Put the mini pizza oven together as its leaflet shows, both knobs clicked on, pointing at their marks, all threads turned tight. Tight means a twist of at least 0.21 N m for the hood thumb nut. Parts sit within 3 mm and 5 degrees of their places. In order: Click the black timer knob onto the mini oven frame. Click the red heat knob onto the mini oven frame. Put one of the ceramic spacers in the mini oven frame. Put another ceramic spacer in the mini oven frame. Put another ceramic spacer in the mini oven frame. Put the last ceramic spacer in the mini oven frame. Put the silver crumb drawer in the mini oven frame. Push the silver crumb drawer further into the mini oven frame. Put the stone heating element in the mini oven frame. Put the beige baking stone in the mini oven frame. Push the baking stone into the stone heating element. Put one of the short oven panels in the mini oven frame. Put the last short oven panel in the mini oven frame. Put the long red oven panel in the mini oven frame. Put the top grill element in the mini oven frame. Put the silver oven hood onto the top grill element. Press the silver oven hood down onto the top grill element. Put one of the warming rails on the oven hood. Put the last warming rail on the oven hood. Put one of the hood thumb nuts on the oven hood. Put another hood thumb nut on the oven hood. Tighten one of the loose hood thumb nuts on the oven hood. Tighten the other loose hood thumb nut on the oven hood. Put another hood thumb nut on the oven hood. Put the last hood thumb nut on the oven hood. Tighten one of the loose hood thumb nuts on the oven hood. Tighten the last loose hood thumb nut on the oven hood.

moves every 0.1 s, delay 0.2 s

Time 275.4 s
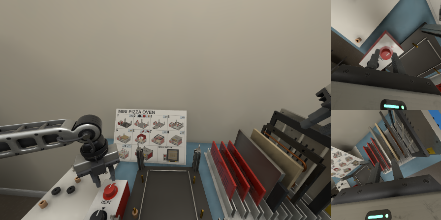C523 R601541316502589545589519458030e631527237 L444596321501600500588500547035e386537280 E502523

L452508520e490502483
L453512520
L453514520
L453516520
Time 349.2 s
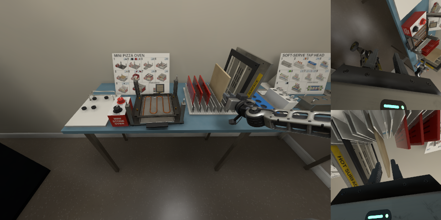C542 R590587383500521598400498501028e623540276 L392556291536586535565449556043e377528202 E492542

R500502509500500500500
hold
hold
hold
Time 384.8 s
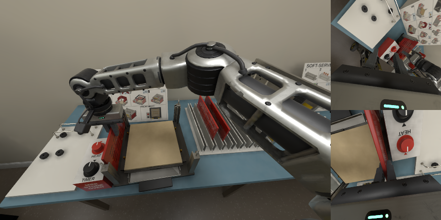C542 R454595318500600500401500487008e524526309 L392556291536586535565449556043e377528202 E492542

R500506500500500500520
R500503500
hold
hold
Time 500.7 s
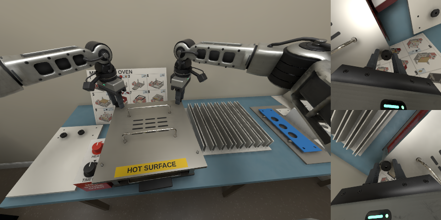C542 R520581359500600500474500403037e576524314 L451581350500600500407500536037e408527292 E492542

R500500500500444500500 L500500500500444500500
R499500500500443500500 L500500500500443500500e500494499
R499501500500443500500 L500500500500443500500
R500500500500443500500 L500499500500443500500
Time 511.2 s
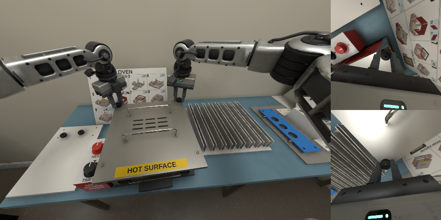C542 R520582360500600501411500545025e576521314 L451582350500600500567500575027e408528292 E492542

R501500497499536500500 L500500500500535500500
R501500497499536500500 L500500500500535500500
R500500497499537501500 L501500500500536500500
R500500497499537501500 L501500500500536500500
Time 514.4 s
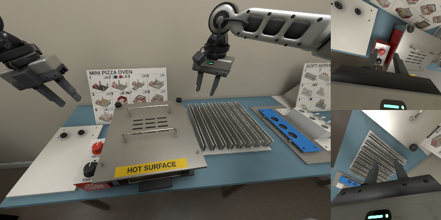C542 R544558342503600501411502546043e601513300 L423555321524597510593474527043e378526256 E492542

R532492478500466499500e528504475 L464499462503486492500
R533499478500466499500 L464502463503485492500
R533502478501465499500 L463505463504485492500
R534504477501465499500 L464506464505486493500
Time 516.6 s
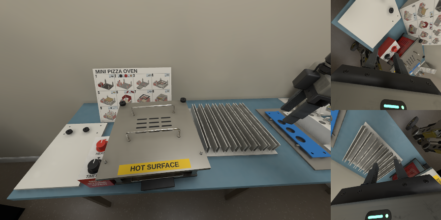C542 R594557303500600509442507419043e632531243 L399557302540586531571450549043e374534217 E498542

E580500
E550500
hold
hold
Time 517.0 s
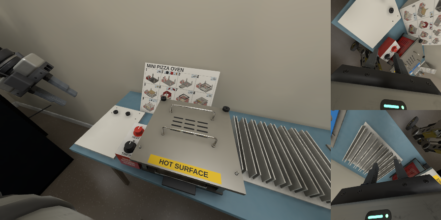C542 R613557267503600509418507444043e627531198 L429557334548586515584450522043e376534263 E519542

hold
hold
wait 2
B498500498
B490500486
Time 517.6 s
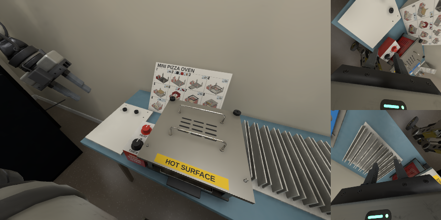C542 R614557263503600508416507446043e626531194 L432557336548586514584450519043e377534266 E520542

B480501471
L501499498 B474501463
B477500469
R500500500 L500500501 B489500485
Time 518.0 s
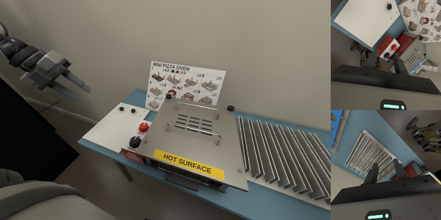C542 R614557264503600508416507446043e626531194 L432557336548586514584450519043e377534267 E520542

L499501502
R500501504
hold
hold
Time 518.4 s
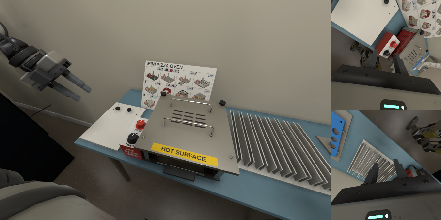C542 R614557264503600508416507446043e626531193 L432557336548586514584450519043e377534266 E520542

hold
R500500500
hold
hold
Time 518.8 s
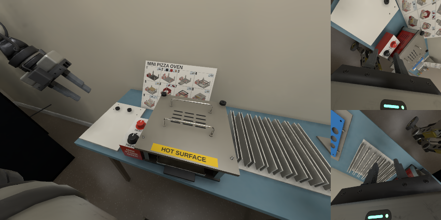C542 R614557264503600508416507446043e626531194 L432557336548586514584450519043e377534266 E520542

L500504504501500502500
L499511510502500504500
L498521520503499507500
L497530529505499510500
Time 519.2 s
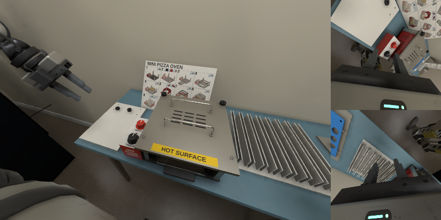C542 R614557263503600508416507446043e626531194 L432559338546588515586452519043e377534267 E520542

L497535535506499512500
L497536536507499513500
L497537537507499514500
L496537537507499514500
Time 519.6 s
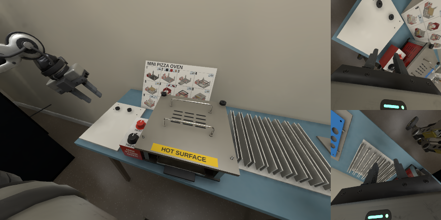C542 R614557263503600508416507446043e626531194 L431573352531592523592465517043e379533276 E520542

L496538538507499514500
L496538538508499514500
L496537537508499514500
L497535536507499513500
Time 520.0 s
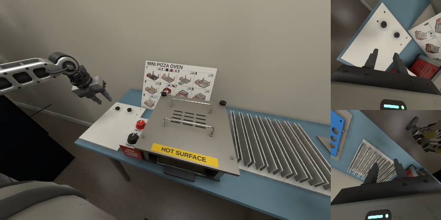C542 R614557263503600508416507446043e626531194 L429590368511594532597483515043e384534289 E520542

L497533533506499511500
L497530527505499509500
L498521517504499506500e511503515
L499512509
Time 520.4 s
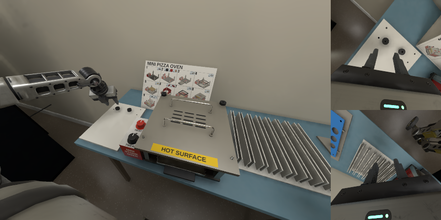C542 R614557263503600508416507446043e626531194 L428604381496591540599498515043e392537300 E520542

hold
L499501501
hold
hold
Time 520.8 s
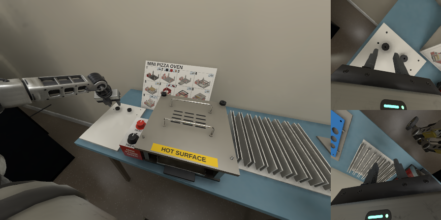C542 R614557263503600508416507446043e626531194 L428607384493591542599500516043e394537302 E520542

L499504502500503500500
L498510504500506500500
L497518507500506500500
L498522510500504500500
L499522510
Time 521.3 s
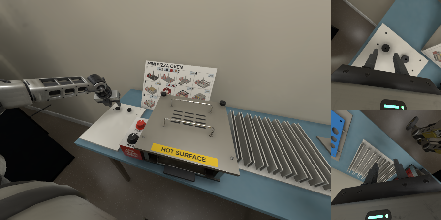C542 R614557263503600508416507446043e626531194 L427611386496591542600500509043e394539303 E520542

L499518508500501500500
L499512505
L500506503
hold
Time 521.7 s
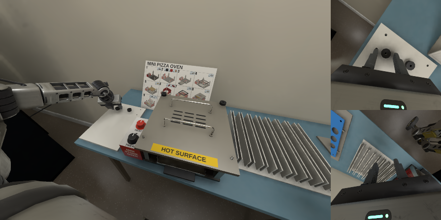C542 R614557263503600508416507446043e626531194 L427619389497591542600500507043e398541306 E520542

hold
L499500500500500500460
L499500500500500500460
L500500500500500500468
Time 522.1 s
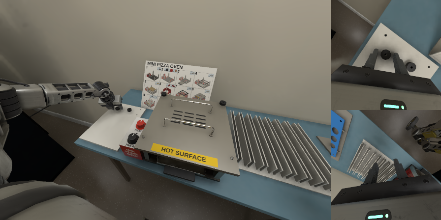C542 R614557263503600508416507446043e626531194 L427620389497591542600500507032e398542307 E520542

hold
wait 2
L500494500
L500486500
L502475498
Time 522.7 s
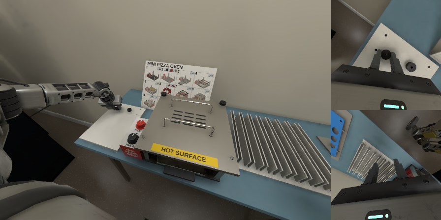C542 R614557263503600508416507446043e626531194 L427620389497591542600500507026e398541306 E520542

L507468495500501500500
L516465488500504500500
L526466481499506500500
L533468475499508500500
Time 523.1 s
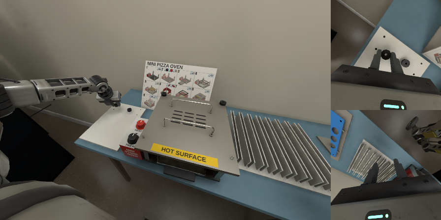C542 R614557263503600508416507446043e626531194 L429608388498590543600500506026e395538303 E520542

L537470472500509500500
L538472471500509500500
L538472472499509500500
L538471472499509500500
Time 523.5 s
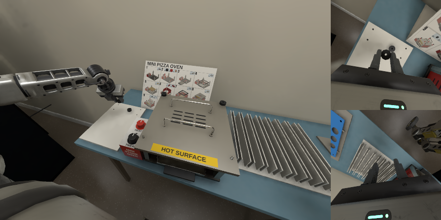C542 R614557263503600508416507446043e626531194 L445593375503590543600500492026e392535301 E520542

L539471470499509500500
Re501500500 L540471470500509499500e507491508
L540471471500509499500
L538471471499509500500
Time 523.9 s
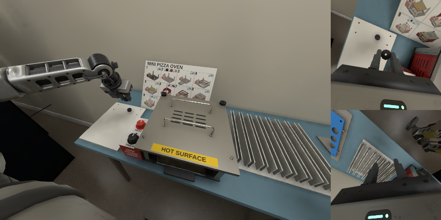C542 R614557263503600508416507446043e626531194 L459582364508591541598500480026e394532303 E520542

L538472471499509500500
L539474471500509500500
L540477470500509500500
L541483468500509500500e525486520
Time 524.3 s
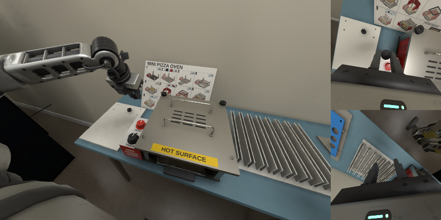C542 R614557263503600508416507446043e626531194 L475569351514591540595500468026e400529310 E520542

L543491467499509500500
L544496467499509499500
L543499467500509499500
L543500466500509500500
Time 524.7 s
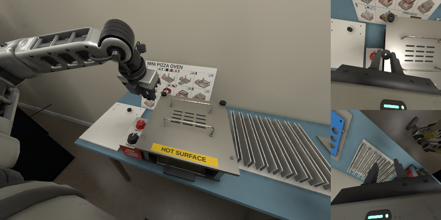C542 R614557263503600508416507446043e626531194 L493563337519591538589500455026e413523319 E520542

L545500465500509500500
L546501465499509499500e550490514
L545503465499509499500
L543505466500509500500
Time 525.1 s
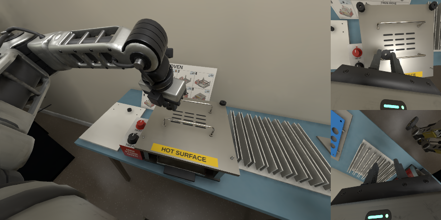C542 R614557263503600508416507446043e626531194 L512563322523591535583500444026e434520326 E520542

L542507467500509500500
L543509466500509499500
L544510466500510499500
L543510466500509500500
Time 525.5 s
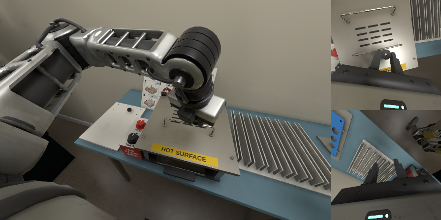C542 R614557263503600508416507446043e626530194 L531565307528591531575500433026e457518328 E520542

L540511469500508500500
L531514476500507499500
L520515484500505499500
L509513492
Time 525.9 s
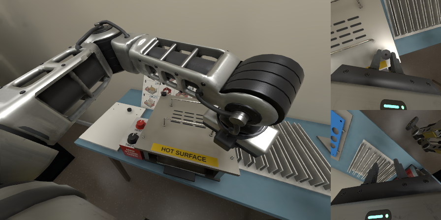C542 R614557263503600508416507446043e626530194 L548570293531591528566501424026e477520324 E520542

L503510498
L500505500
hold
hold
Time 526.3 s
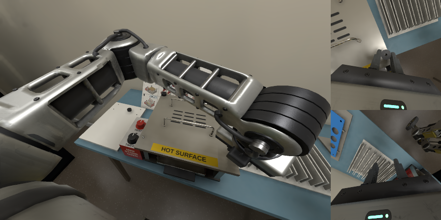C542 R614557263503600508416507446043e626530194 L552575290533591527563500423026e480522323 E520542

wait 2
L500500500
L500501500
L499503500
L499504500
L499505500
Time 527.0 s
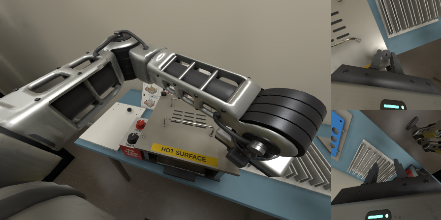C542 R614557263503600508416507446043e626531194 L552575290533591527563500423026e480522323 E520542

L500505500
L500505500
L500505500
L500505500
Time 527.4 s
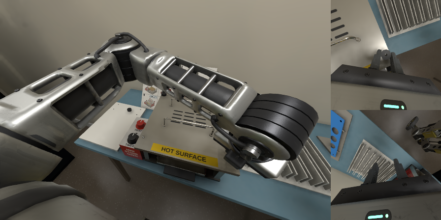C542 R614557263503600508416507446043e626531194 L552578290533591527563500423026e480523323 E520542

L500504500
L500503500499500500514
L500502500
L500501500500500500500
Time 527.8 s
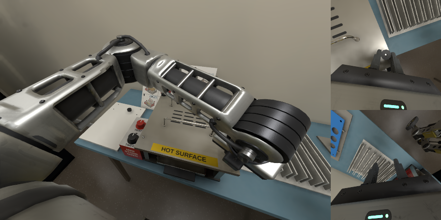C542 R614557263503600508416507446043e626531194 L552580290533591526563500422040e480524323 E520542

hold
hold
hold
L500495500
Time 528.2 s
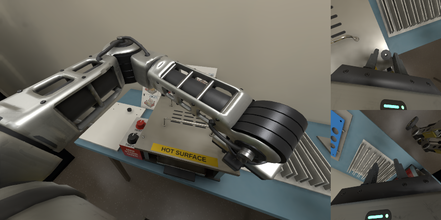C542 R614557263503600508416507446043e626531194 L552580290533591526563500422040e480524323 E520542

L499488501
L496480504500499500500
L490475509499498501503
L479479519498496502500
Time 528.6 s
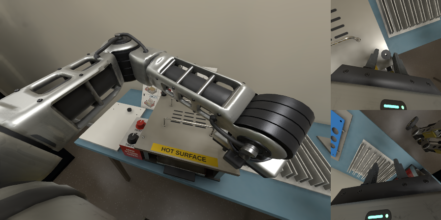C542 R614557263503600508416507446043e626531194 L551575290533591527564500423040e478522323 E520542

L470487527498495502500
L463492534497494503500
L459494536497493504500
L459495536497493504500
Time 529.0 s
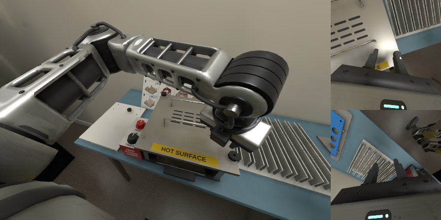C542 R614557263503600508416507446043e626531194 L539568301528593526569499427043e464519327 E520542

L459497536497493503500
L459498537497492503500
L458499537496492503500
L459500536496493503500
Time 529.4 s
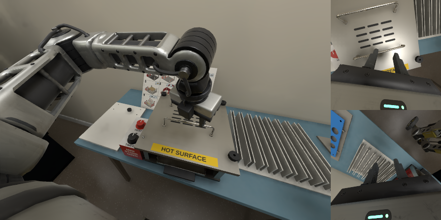C542 R614557263503600508416507446043e626531194 L522566317521595524576499435043e442521328 E520542

L460501536497493503500
L460501536497493503500
L460502535496493503500e470502488
L460506535496492503500
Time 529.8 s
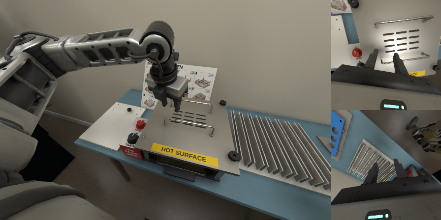C542 R614557263503600509416507446043e626531194 L502567335514597520583499445043e424524324 E520542

L461511535497492503500
L462519533496493503500
L464524532496493502500
L464527532496492502500
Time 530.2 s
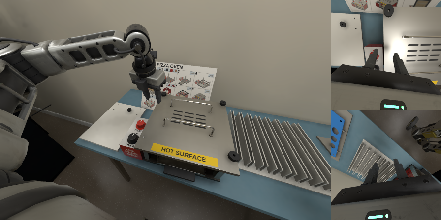C542 R614557263503600508416507446043e626531194 L488572348509598515588499453043e414527319 E520542

L464528531496492502500
L464528531496493502500
L464527531497493502500
L464527531497493502500
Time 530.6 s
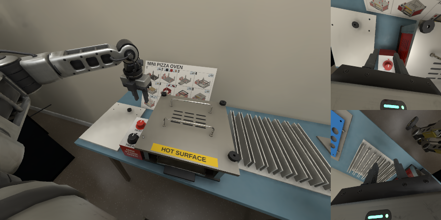C542 R614557263503600508416507446043e626531194 L472584362505599509593499463043e409532317 E520542

L464527531496493502500
L465527531496493502500
L467526531497493502500
L471526526497494501500e513506508
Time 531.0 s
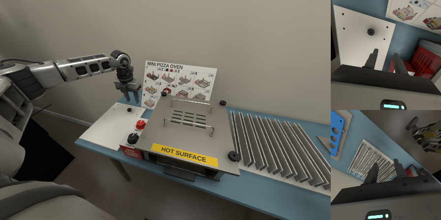C542 R614557263503600508416507446043e626531194 L457595376502600504596499474043e410536317 E520542

L477525521498495501500
L487519513499497501500
L495512505
L499505501
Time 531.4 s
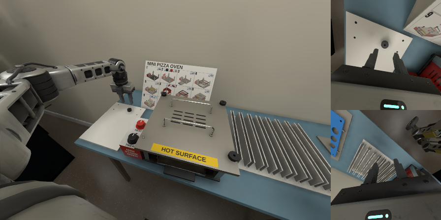C542 R614557263503600508416507446043e626531194 L446606385500600499598500481043e416539320 E520542

hold
hold
hold
hold
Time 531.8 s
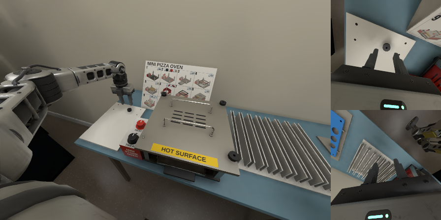C542 R614557263503600508416507446043e626531194 L446607385500600500598500481043e416540320 E520542

L501505500
L501511501
L501519501
L501524500
L501524500
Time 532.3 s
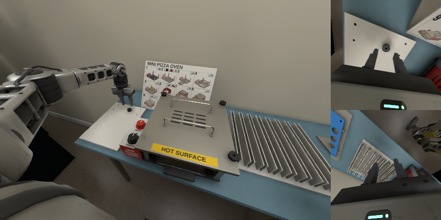C542 R614557263503600508416507446043e626531194 L447610385500600500598500481043e417542321 E520542

L501520500
L500513500
L500507500
hold
